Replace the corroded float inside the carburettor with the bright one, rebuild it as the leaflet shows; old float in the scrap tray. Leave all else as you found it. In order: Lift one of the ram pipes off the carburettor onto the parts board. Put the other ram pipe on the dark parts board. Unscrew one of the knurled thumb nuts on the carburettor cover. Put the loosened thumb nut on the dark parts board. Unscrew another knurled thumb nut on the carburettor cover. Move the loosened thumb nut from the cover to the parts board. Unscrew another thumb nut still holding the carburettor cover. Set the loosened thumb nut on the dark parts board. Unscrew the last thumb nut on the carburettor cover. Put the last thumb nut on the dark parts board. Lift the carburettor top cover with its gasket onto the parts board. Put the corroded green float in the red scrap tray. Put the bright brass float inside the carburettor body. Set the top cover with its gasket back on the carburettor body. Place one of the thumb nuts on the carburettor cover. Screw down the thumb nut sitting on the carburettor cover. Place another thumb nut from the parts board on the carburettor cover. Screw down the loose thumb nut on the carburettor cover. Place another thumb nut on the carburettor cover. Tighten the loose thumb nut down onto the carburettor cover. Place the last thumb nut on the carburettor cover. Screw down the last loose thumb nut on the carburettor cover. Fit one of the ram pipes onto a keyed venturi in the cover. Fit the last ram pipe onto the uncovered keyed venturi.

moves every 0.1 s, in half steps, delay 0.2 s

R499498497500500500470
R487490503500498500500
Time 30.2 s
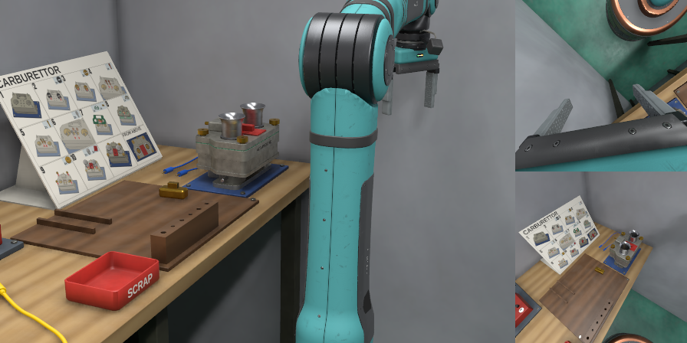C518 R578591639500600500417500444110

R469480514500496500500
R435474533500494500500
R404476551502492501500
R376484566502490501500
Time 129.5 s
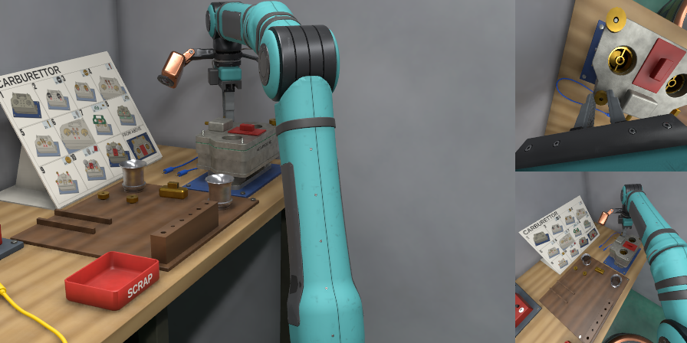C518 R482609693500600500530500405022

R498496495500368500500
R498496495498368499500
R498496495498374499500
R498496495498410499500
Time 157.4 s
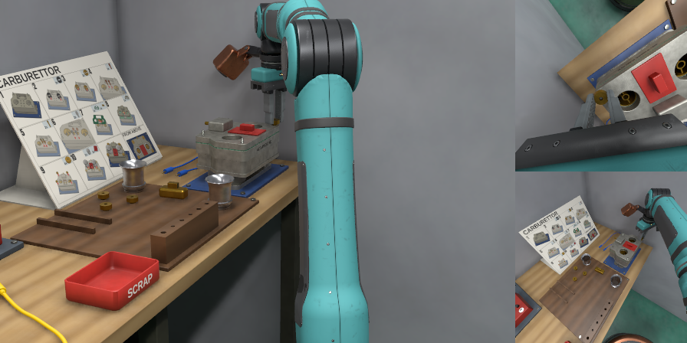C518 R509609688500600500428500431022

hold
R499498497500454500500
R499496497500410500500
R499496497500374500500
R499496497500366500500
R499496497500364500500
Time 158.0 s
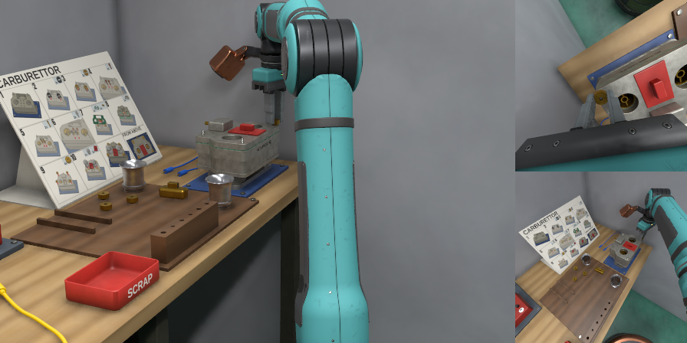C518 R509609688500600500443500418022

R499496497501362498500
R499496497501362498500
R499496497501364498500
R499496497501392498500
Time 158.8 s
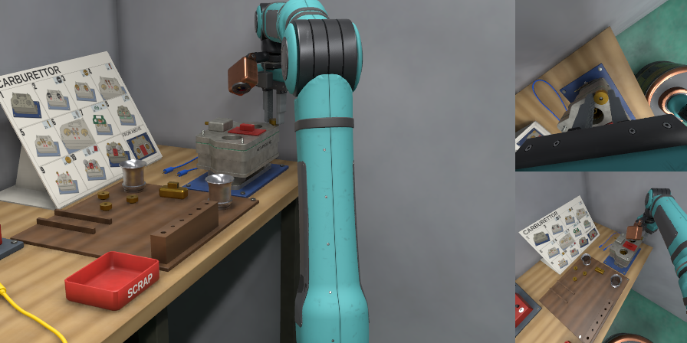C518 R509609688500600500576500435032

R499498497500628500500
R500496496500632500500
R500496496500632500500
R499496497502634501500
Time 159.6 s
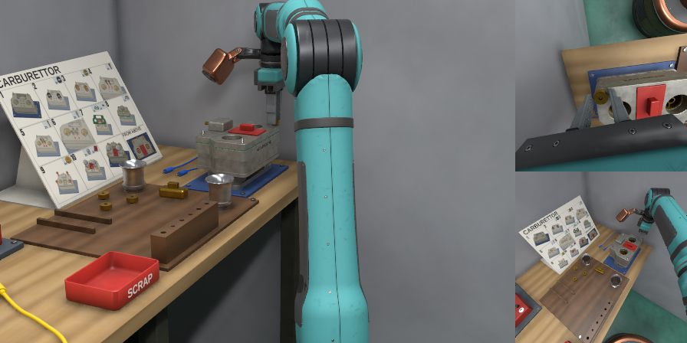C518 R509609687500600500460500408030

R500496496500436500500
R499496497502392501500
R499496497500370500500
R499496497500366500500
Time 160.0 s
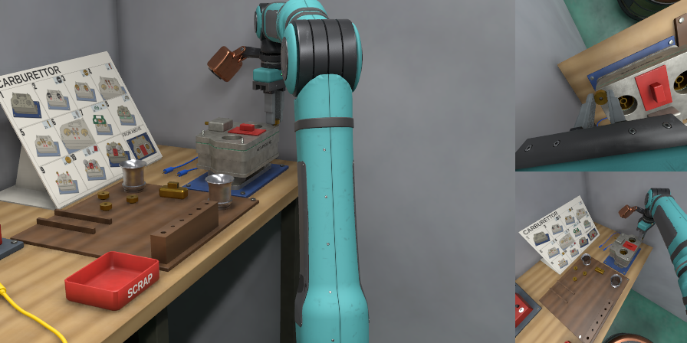C518 R509609688500600500447500415022

R499496497500366500500
R499496497500366500500
R499496497500366500500
R499496497500394500500
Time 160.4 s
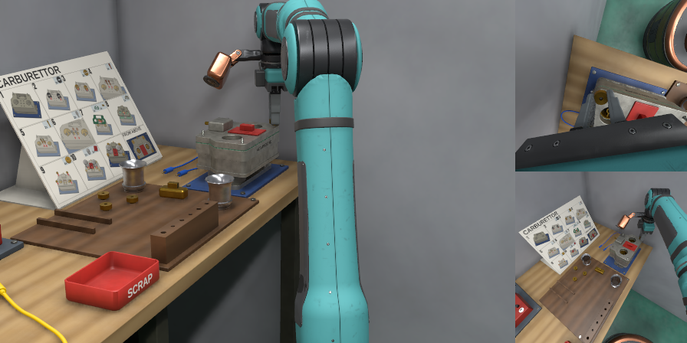C518 R509609688500600500521500402022

R499496497500438500510
R499496497500502500508
R499496497500564500500
R499498497500608500500
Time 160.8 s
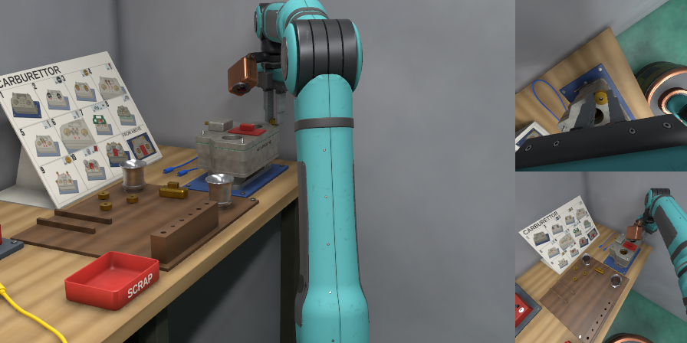C518 R509609687500600500576500435031

R499498497500628500500
R499498497502632501500
R500496496502634501500
R500496496502634501500
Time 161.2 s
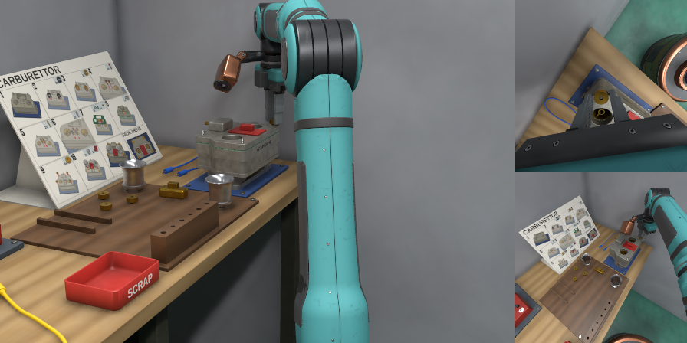C518 R509609688500600500537499407030

R500496496500634500500
R499498497500606500500
R499498497500562500470
R499498497503498499500
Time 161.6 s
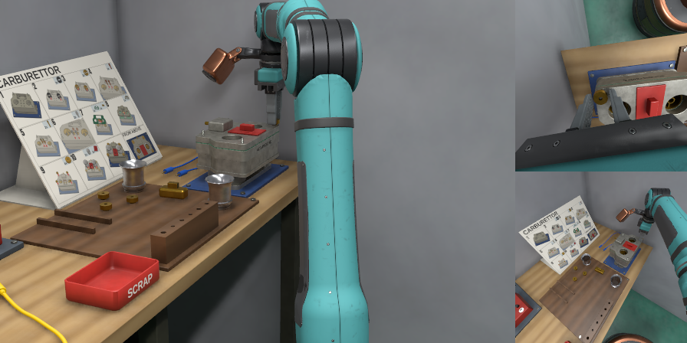C518 R509609687500600500460500408030

R499496497503436499500
R499496497500392500500
R499496497500370500500
R499496497500366500500
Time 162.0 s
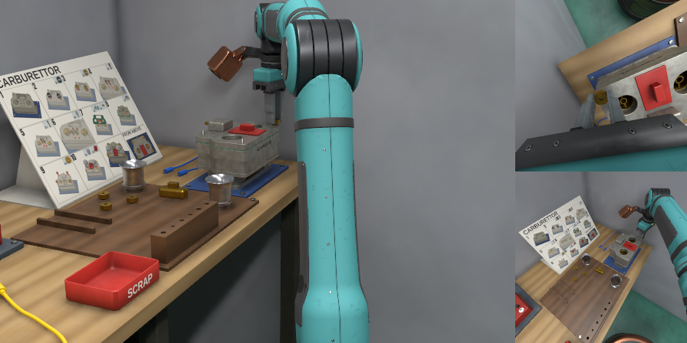C518 R509609688500600500447500415022

R499496497500366500500
R499496497500366500500
R499496497500368500500
R499496497500394500500
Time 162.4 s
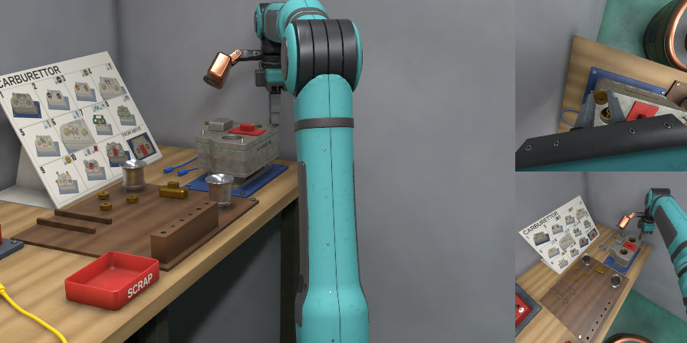C518 R509609688500600500521500402022

R499496497500438500510
R499496497500502500508
R499496497500564500500
R499498497500608500500
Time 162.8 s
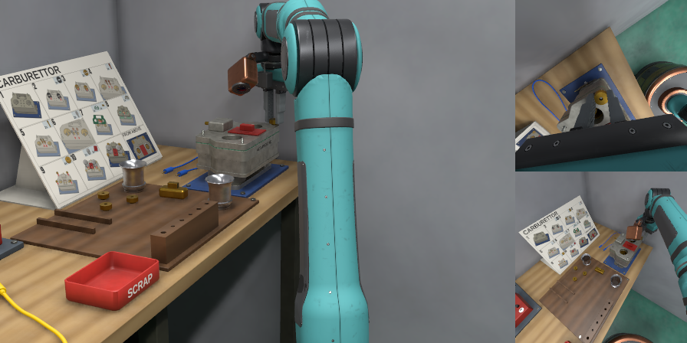C518 R509609688500600500576500435029

R499498497500628500500
R499498497500632500500
R500496496502632501500
R500496496502634501500
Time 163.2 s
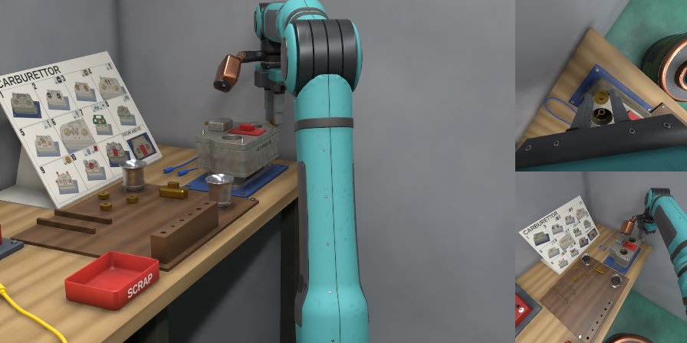C518 R509609688500600500537500407030

R500496496502634501500
R499496497500606500500
R499498497500564500500
hold
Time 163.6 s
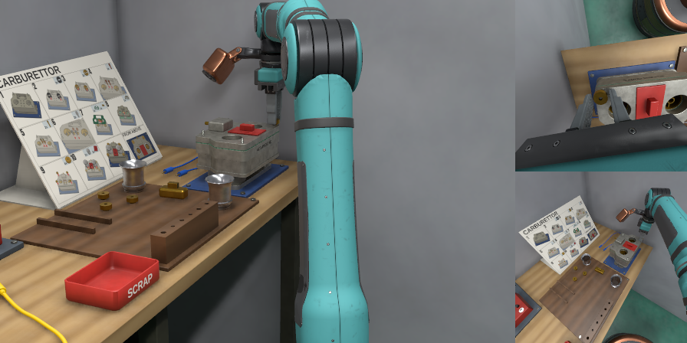C518 R509609687500600500460500408030

hold
hold
hold
R499498497501456498470
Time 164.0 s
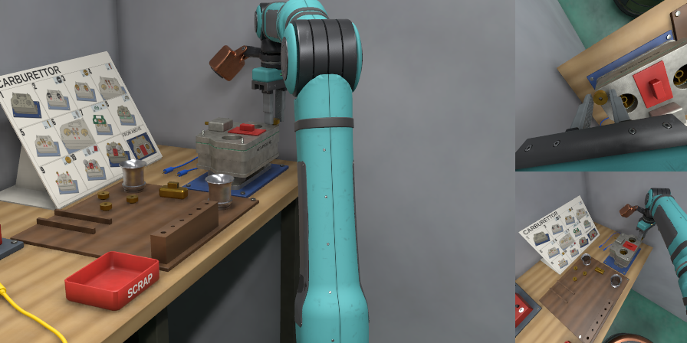C518 R509609687500600500436499423030

R499496497501412498500
R499496497500376500500
R499496497500368500500
R499496497500366500500
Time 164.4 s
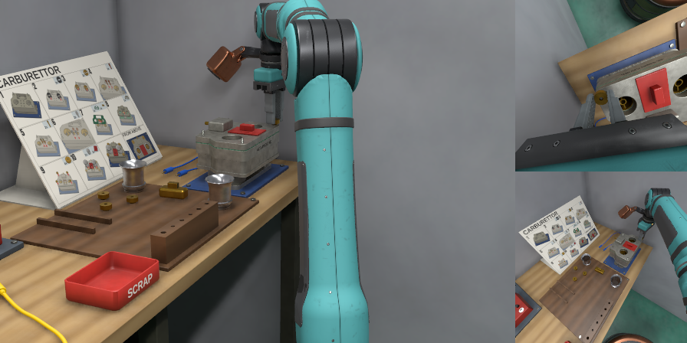C518 R509609688500600500453500412022

R499496497500366500500
R497496496500366500500
R497496496500374500500
R497496496500410500500
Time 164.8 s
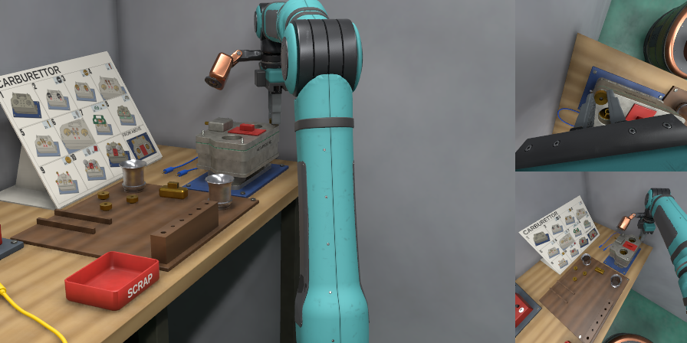C518 R509609688500600500529500404022

R497496496500460500510
R497496496500528500508
R499496497500584500500
R501498498500618500500
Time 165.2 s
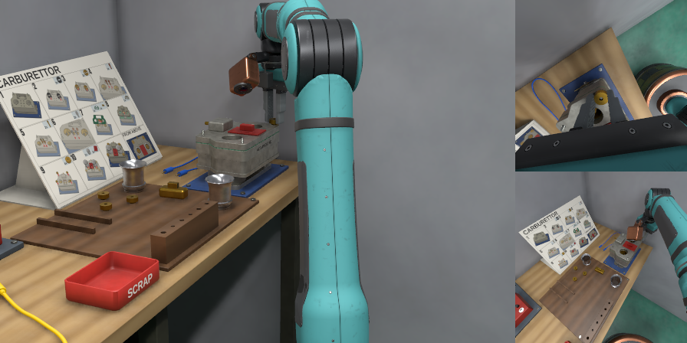C518 R509609688500600500576500435032

R501498498500632500500
R500498496500634500500
R500496496502634501500
R499496497502632501500
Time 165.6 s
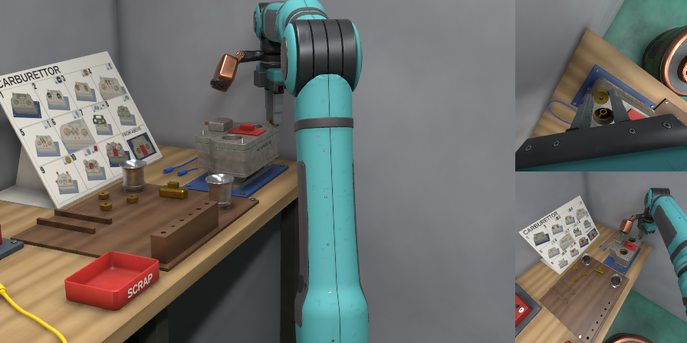C518 R509609688500600500530500405030

R499496497502626501500
R499498497500590500500
R499498497500540500470
R499496497502470501500
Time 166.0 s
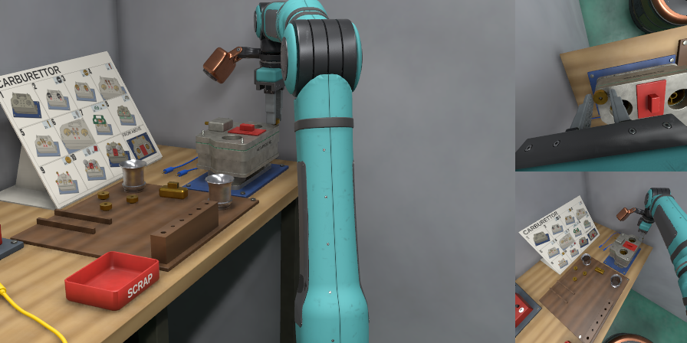C518 R509609687500600500454500411030

R499496497502416501500
R499496497502382501500
R499498497500370500500
R501498498498368499500
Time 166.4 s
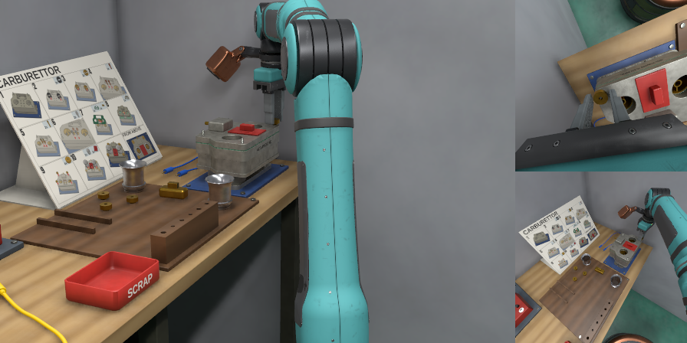C518 R509609687500600500454500411030

R500498496498366499500
R500498496498366499500
R499498497498374499500
R499498497498412499500
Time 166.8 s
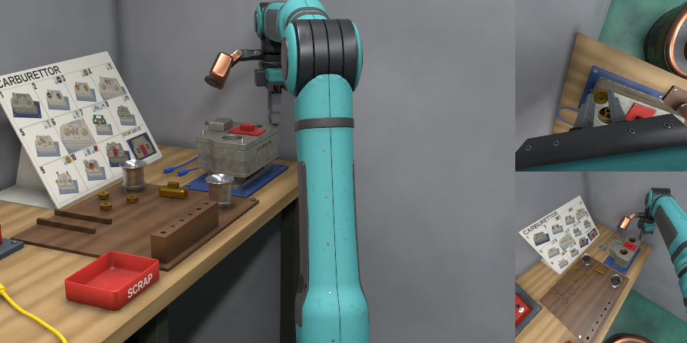C518 R509609687500600500529501404024

R499498497500460500510
R499498497500528500507
R499498497500582500500
R500496496498618499500
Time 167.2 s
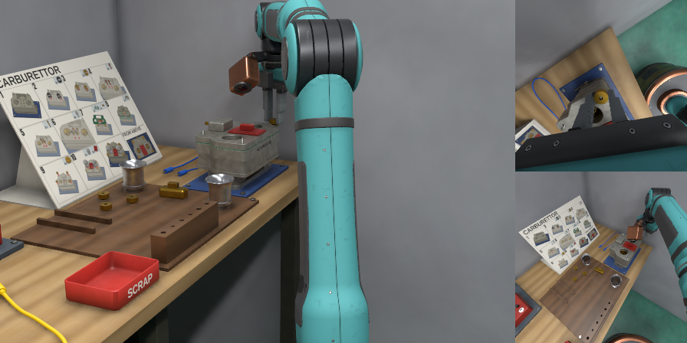C518 R509609687499600500576500435034

R499496497498632499500
R501496498500634500500
R501496498501634498500
R500496496503634499500
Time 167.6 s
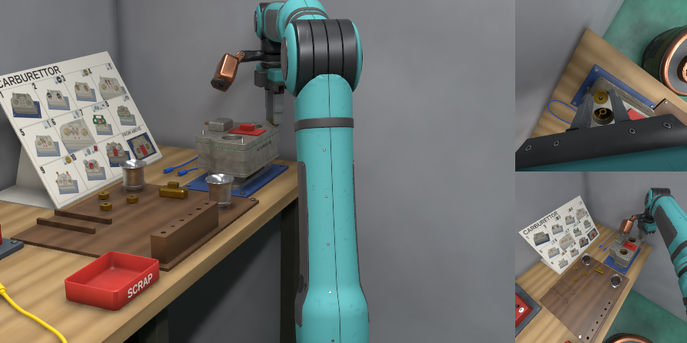C518 R509609687500600499530500405031

R499496497502626501500
R499498497502590501500
R499498497502540501470
R499498497500470500500
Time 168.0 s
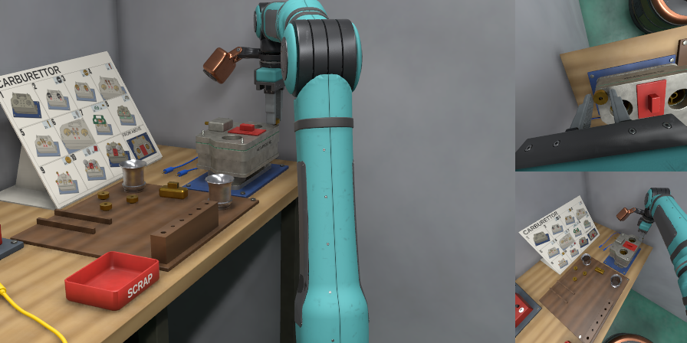C518 R509609687500600500454500411031

R499496497500416500500
R499496497500380500500
R499496497500368500500
R499496497500366500500
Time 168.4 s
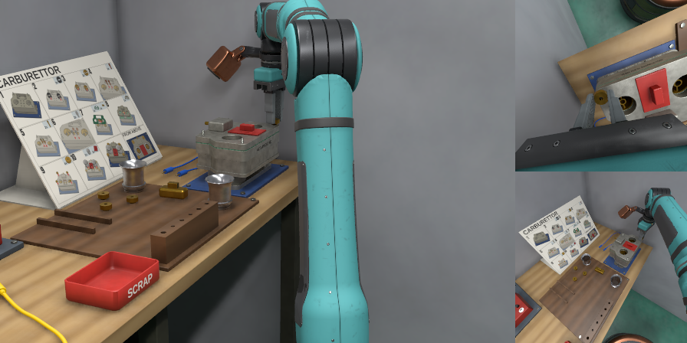C518 R509609688500600500453500412023

R499496497500368500500
R499496497500368500500
R499496497500374500500
R499496497500410500500
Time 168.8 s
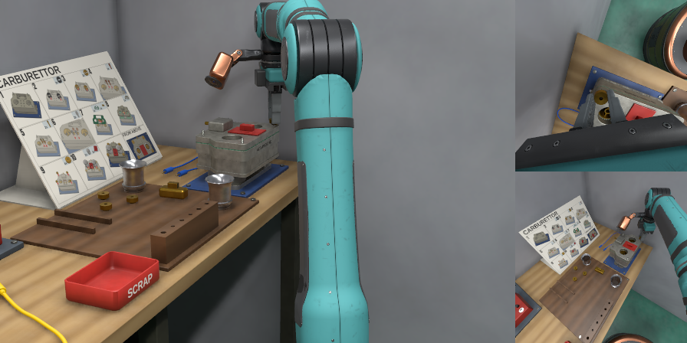C518 R509609688500600500529500404023

R499496497500460500510
R499496497500528500507
R499498497502584501500
R499498497502618501500
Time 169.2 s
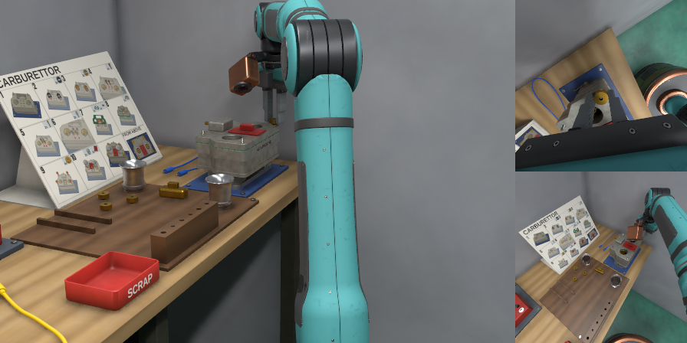C518 R509609687500600500576500435034

R500498496500632500500
R500496496500632500500
R499498497500634500500
R499496497502634501500
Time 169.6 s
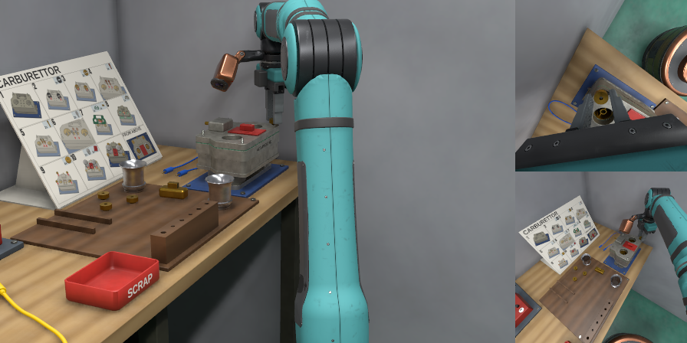C518 R509609687500600500530500405030

R499496497502626501500
R499496497502590501500
hold
R499498497
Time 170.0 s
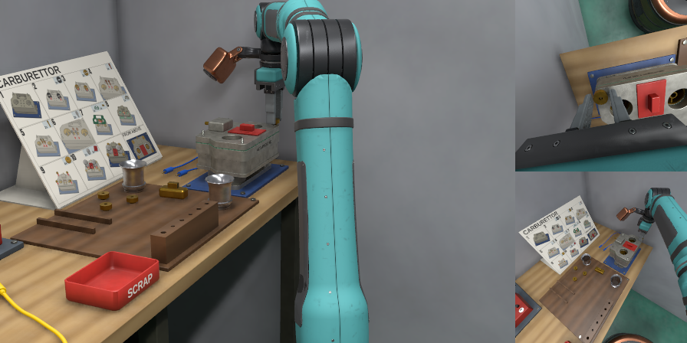C518 R509609687500600500454500411030

hold
hold
R499496497501456498470
R499496497501412498500
